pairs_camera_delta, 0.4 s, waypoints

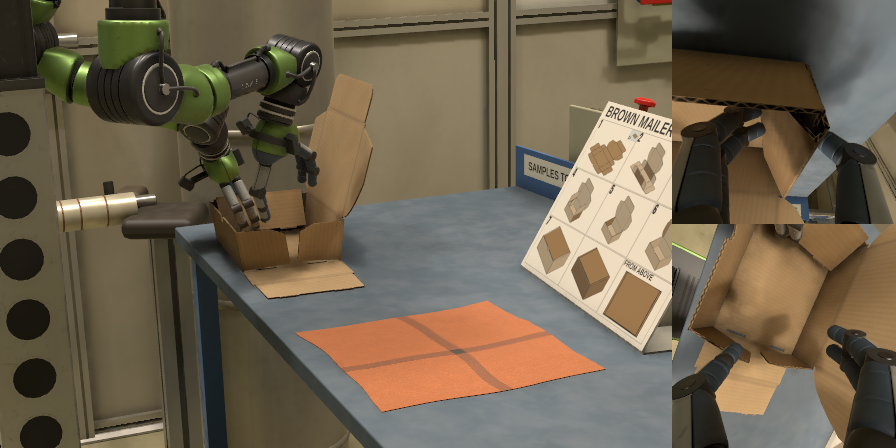R -84 -49 1886, 13 77 63, 61 -56 56, 94, tips 0 -56 146, 12 55 147, -12 55 147. L -169 -7 2091, 37 87 32, -29 -22 93, 36, tips 0 24 144, 12 -32 146, -12 -27 146. Base. Camera 536, -4 -97 -25

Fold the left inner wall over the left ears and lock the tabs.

R: position x=-10 y=+4 z=-8 rotation rx=+0.8 ry=+10.5 rz=+7.4 grip=+14 thumb thumb_x=+0 thumb_y=-7 thumb_z=+0 index index_x=+0 index_y=+7 index_z=+0 middle middle_x=+0 middle_y=+7 middle_z=+0 | L: position x=+0 y=+3 z=+2 rotation rx=+0.4 ry=-0.2 rz=+0.1 grip=-16 thumb thumb_x=+0 thumb_y=-5 thumb_z=-2 index index_x=+0 index_y=+5 index_z=+0 middle middle_x=+0 middle_y=+5 middle_z=+0 | base forward=+0 left=+0 turn_left=+0.0
